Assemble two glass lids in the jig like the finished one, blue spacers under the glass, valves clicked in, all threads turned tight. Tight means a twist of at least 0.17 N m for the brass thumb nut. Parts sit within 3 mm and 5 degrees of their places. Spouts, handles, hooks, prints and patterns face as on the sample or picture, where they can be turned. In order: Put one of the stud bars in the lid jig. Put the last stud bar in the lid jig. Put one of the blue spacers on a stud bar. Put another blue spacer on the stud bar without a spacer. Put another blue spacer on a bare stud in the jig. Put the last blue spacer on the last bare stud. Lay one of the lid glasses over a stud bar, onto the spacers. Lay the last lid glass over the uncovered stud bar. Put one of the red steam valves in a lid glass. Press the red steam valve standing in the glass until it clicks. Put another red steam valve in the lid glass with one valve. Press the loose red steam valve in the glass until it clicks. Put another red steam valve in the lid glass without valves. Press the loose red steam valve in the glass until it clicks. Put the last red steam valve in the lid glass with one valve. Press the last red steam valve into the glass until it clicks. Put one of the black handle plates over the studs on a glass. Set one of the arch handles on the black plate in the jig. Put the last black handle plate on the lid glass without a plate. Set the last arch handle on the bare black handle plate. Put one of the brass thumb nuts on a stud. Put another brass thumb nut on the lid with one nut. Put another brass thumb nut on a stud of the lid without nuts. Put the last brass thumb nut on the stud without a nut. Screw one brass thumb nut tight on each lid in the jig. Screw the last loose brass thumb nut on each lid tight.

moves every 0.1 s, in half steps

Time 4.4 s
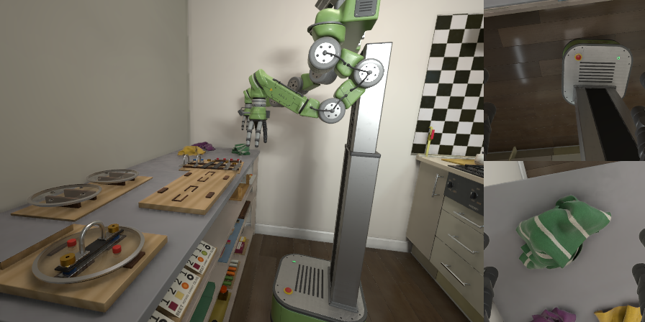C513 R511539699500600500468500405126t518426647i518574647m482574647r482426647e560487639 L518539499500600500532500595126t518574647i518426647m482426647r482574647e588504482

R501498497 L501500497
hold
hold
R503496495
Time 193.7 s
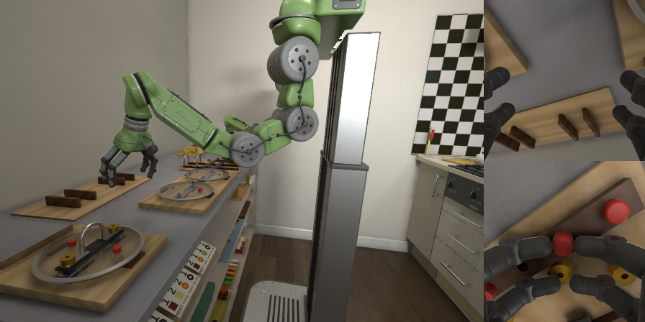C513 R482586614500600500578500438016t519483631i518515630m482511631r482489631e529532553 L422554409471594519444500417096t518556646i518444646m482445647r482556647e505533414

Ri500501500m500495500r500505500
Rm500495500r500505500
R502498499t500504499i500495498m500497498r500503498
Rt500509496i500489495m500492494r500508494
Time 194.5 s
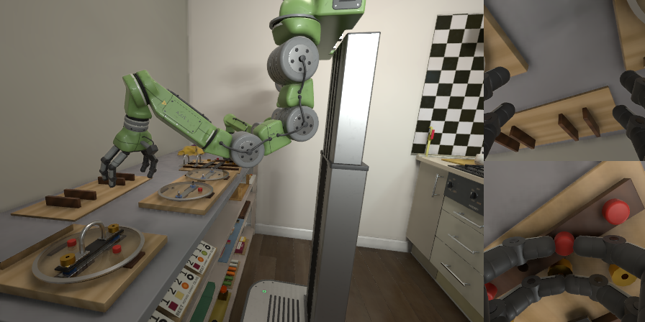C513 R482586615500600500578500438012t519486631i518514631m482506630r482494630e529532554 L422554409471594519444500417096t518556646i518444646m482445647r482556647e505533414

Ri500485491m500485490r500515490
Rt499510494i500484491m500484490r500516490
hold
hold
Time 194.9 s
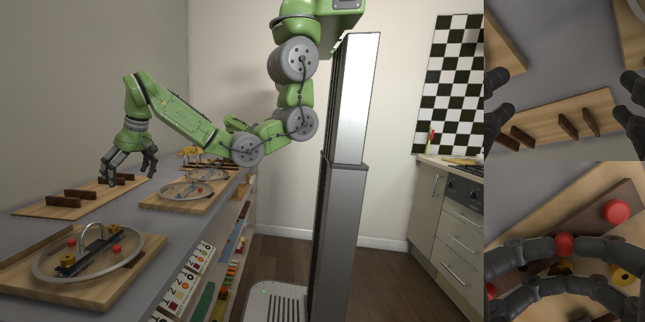C513 R482586615500600500578500438011t519487630i518514630m482506630r482495630e529532554 L421554409471594519444500417096t518556646i518444646m482445647r482556647e505533414

R501480497
R499464492
R491456467
R481460439500502500500
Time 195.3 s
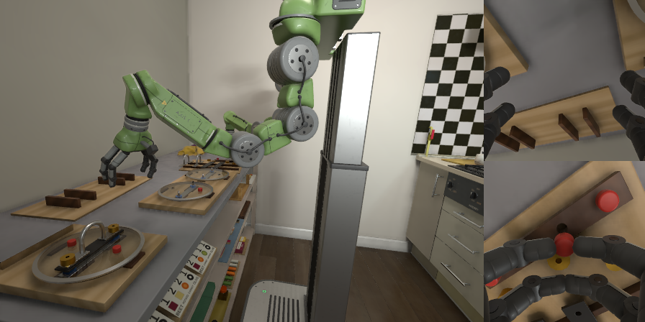C513 R481581612500600500578500438011t518487630i518514630m482506631r482495631e529530552 L422554410471594519444500417096t518556646i518444646m482445647r482556647e505533414

R474470416500506500500
R469482401500506500500
R467488395497506499500
R467488395497506499500
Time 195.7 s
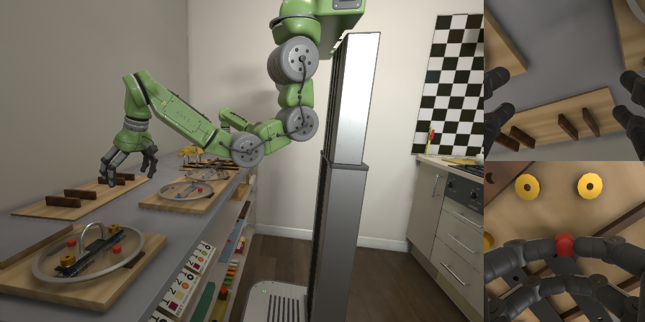C513 R475576592500600501576501435011t518487630i518514630m482506631r482495631e531530541 L422554409471594519444500417096t518556646i518444646m482445647r482556647e505533414

R467488395498506501500
R467488395498506501500
R467488395498506501500
R467490395498506501500
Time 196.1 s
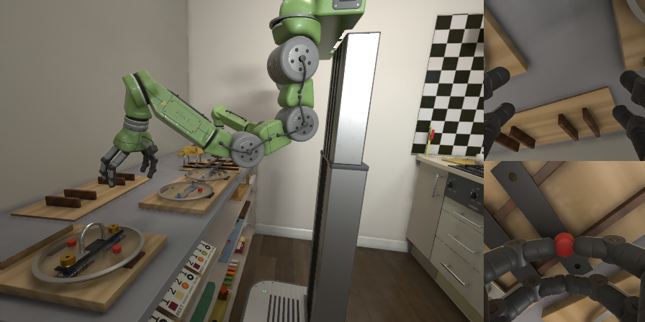C513 R468573570500600501573501431011t518487630i518514630m482506631r482495631e533529532 L421554409471594519444500417096t518556646i518444646m482445647r482556647e505533414

R467490395498506501500
R467488395497506499500
R467488397497506499500
R467490397498506501500
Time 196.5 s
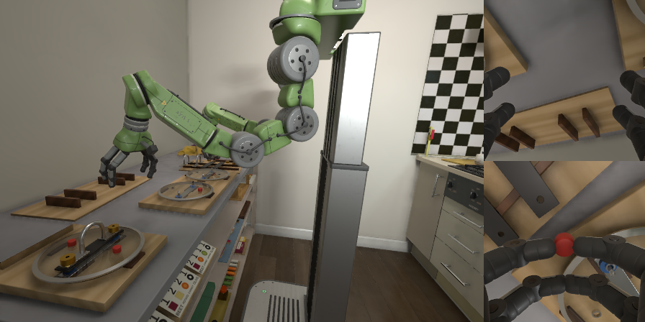C513 R461571548500600500570500428011t518487630i518514630m482506631r482495631e532526526 L421554409471594519444500417096t518556646i518444646m482445647r482556647e505533414

R467492397498506501500
R469496394498506501500
R467498395498506501500
R467502397498506501500t501510495i499484491
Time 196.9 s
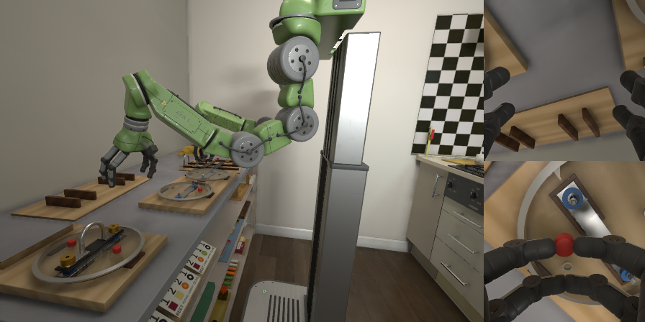C513 R453570526500600500566500425011t518487630i518514630m482506631r482495631e529523520 L421554409471594519444500417096t518556646i518444646m482445647r482556647e505533414

R467502397498506501500i499484491
R467504397498508501500i499484491
R467504397499506503500i498484490
R467504397499506503500i498483490
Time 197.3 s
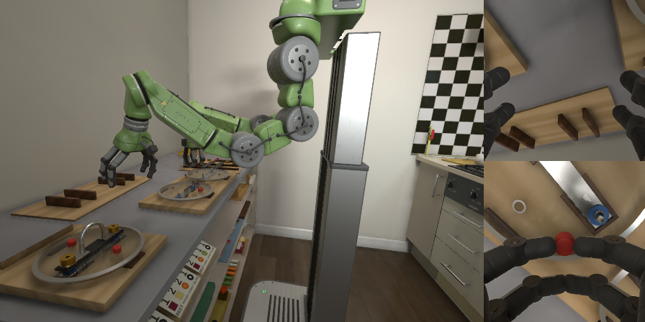C513 R446571504500600501563500422011t519487630i518514630m482506631r482495631e522521514 L421554409471594519444500417096t518556646i518444646m482445647r482556647e505533414

R467502397498506501500i498483490
R468502399498506501500i499484490
R468502399498506501500i499484490
R466504400499506503500i499484490
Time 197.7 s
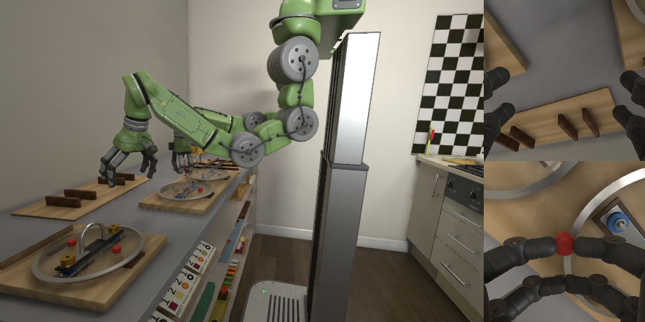C513 R439572482501600501559500419011t519487630i518514630m482506631r482495631e512517505 L421554409471594519444500417096t518556646i518444646m482445647r482556647e505533414

R468502405499506503500i499484490
R473502414i499484490
R480502435498504501500i499484490
R487504456i499484490
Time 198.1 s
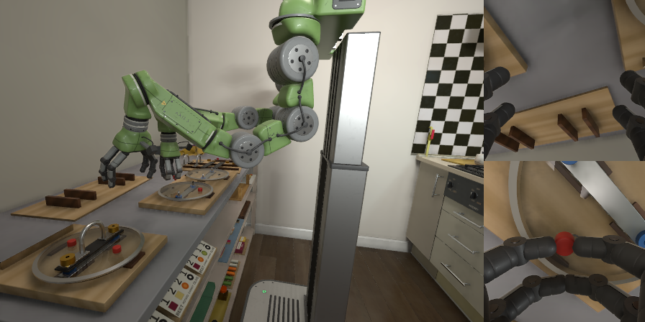C513 R433573463501600501556500417011t519487630i518514630m482506631r482495631e503512495 L421554409471594519444500417096t518556646i518444646m482445647r482556647e505533414

R493502479i499484490
R498500494499500503500i499484490
Ri499484490
Ri499483490
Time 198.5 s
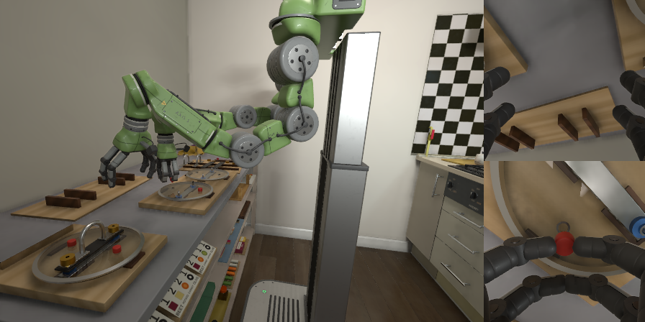C513 R432574460500600500556500417011t519487630i518514630m482506631r482495631e502512493 L421554409471594519444500417096t518556646i518444646m482445647r482556647e505533414

Ri499483490
Ri499484490
R504498505i499484490
Ri499484490
R504498505i499483490
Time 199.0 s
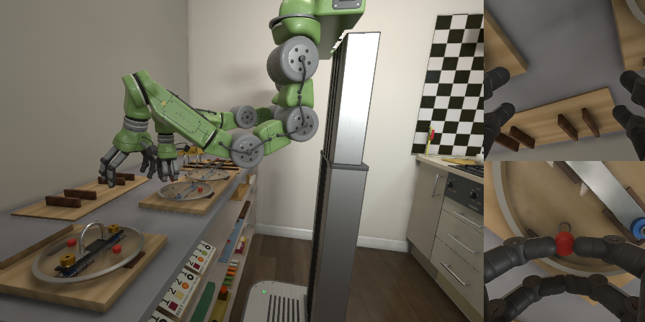C513 R432574460500600500556500417011t519487630i518514630m482506631r482495631e502512493 L421554409471594519444500417096t518556646i518444646m482445647r482556647e505533414

Ri499483490
Ri499484490
Ri499484490
R503504501i499484490
R503512501i499483490
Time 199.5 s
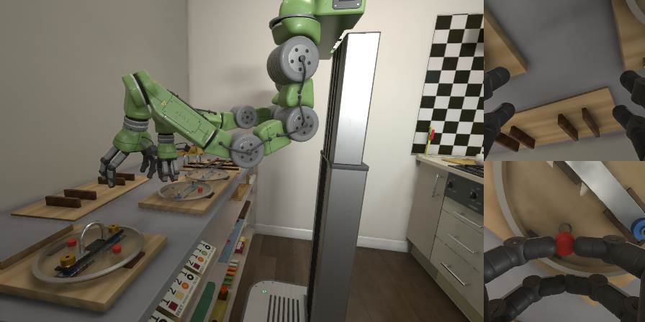C513 R432574461500600500556500417011t519487630i518514630m482506631r482495631e503512493 L421554409471594519444500417096t518556646i518444646m482445647r482556647e505533414

R501516502i499483490
R500516500i499484490
R502516499i499484490
R503514501i499484490
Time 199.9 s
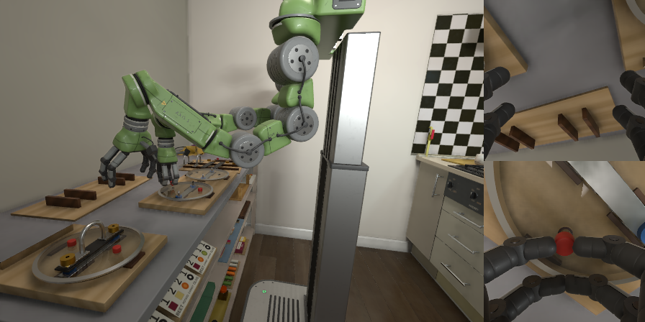C513 R432578460500600500556500417011t519487630i518514630m482506631r482495631e502514493 L421554409471594519444500417096t518556646i518444646m482445647r482556647e505533414

R503510501i499483490
R503508501i499483490
R503510501i499483490
R503514501i499484490
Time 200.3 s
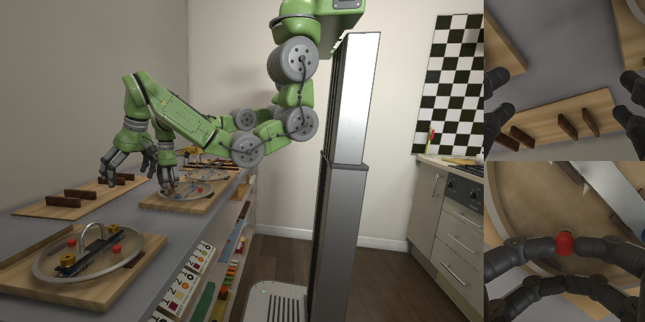C513 R432580460500600500556500417011t519487630i518514630m482506631r482495631e502514493 L421554409471594519444500417096t518556646i518444646m482445647r482556647e505533414

R503514501i499484491
R503512503i499484491
Ri499484491
Ri499484491
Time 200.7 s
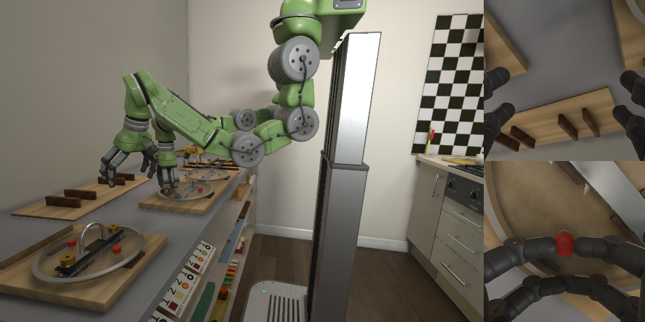C513 R432581460500600500556500417011t519487630i518515630m482506631r482495631e502515493 L422554409471594519444500417096t518556646i518444646m482445647r482556647e505533414

Ri499484491
R503508503t500514491i499476485m500477482r500523482
R503504503t500518488i499471480m500472476r500528476
R503502503t500510495i499484492m500485490r500515490
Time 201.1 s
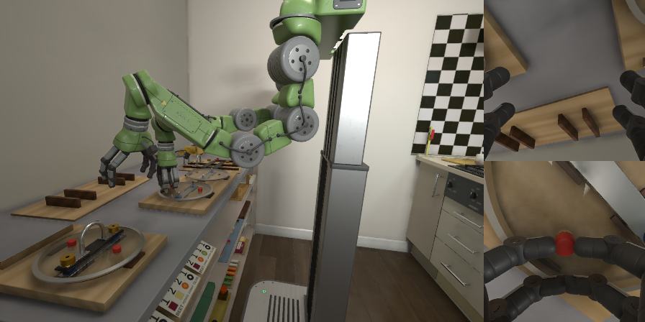C513 R432581460500600500556500417011t519487630i518515630m482505630r482495630e502515493 L422554409471594519444500417096t518556646i518444646m482445647r482556647e505533414

Rt499500500i500499500m500500501r500500501
Rt500499500i500501500m500501501r500498501
Rt500498500i500502500m500502500r500498500
Rt500497500i500502500m500502499r500498499
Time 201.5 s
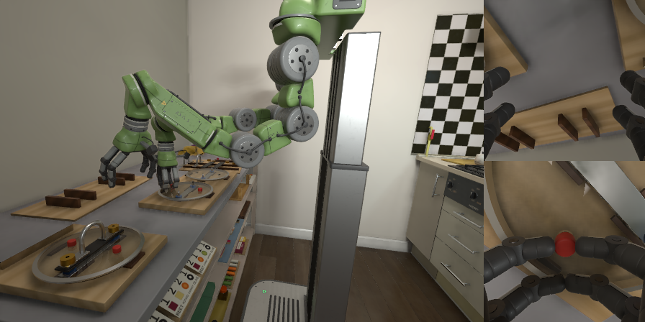C513 R432581460500600500556500417014t519486630i518516630m482507632r482493631e502515493 L421554409471594519444500417096t518556646i518444646m482445647r482556647e505533414

R503500501t500497500i500502500m500503499r500497499
Rt499493500i500508500m500511500r500489500
Rt499496500m500511500r500488500
Ri500504500
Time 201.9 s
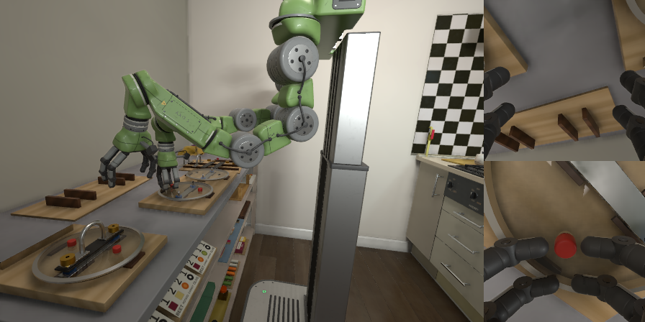C513 R432582460500600500556500417024t519481630i518521630m482513631r482487631e502515493 L421554409471594519444500417096t518556646i518444646m482445647r482556647e505533414

Ri500500501
Ri500497501
Ri500496501
R503492501i500497500
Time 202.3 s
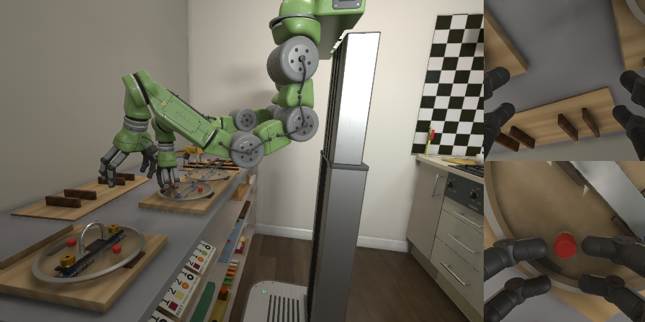C513 R432581460500600500556500417024t518480630i518521631m482519631r482480631e502515493 L421554409471594519444500417096t518556646i518444646m482445647r482556647e505533414

R503478501
R503474501t500505501i500495500m500495500r500505500
R503478503i500495500
R505486503t500504500i500495500m500495500r500505500
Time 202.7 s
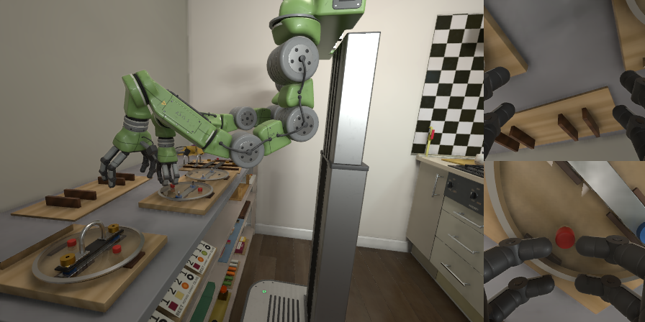C513 R432577461500600500556500417016t518484631i518516631m482516631r482484631e502513493 L421554409471594519444500417096t518556646i518444646m482445647r482556647e505533414

Rt500503500i500495500m500494500r500505500
Rt500503500i500495500m500495500r500505500
R503502501t500503500i500495500m500495500r500505500
Rt500504500i500495500m500494500r500505500
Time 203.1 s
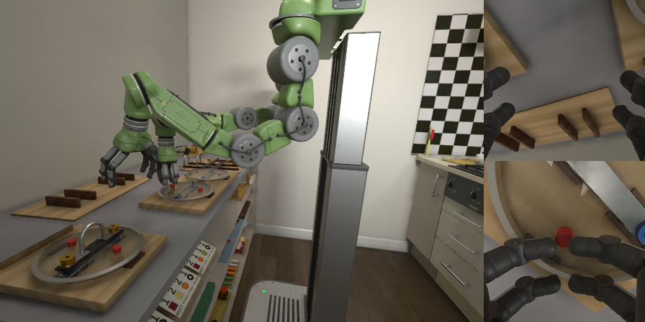C513 R432577460500600500556500417007t518487631i518511631m482510631r482489631e502513493 L421554409471594519444500417096t518556646i518444646m482445647r482556647e505533414

R503502501t500504500i500495500m500494500r500505500
R503502501t500504500i500494500r500505500
R503504501t500504500r500505500
R503508501t500505499m500498499
